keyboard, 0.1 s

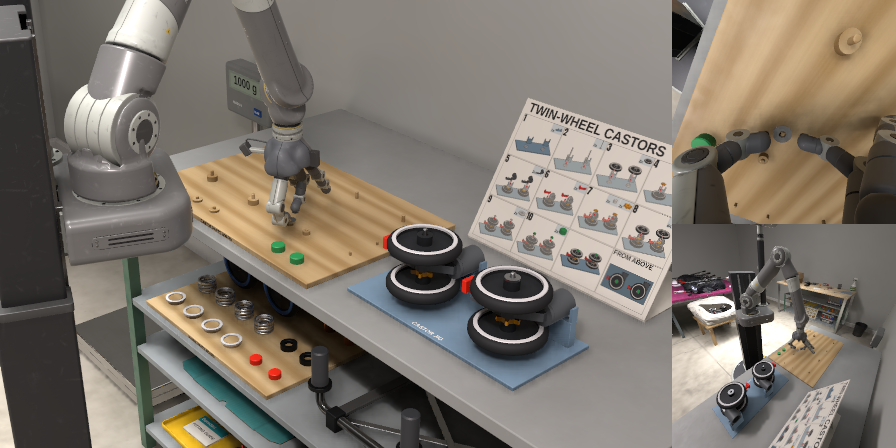R -91 875 1805, 1 100 2, 35 -2 93, 32, tips 0 -28 158, 30 122 159, 0 27 161, -30 124 157. Base. Camera 907, 0 44 90, 100 0 0

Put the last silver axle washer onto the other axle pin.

> a1 f3
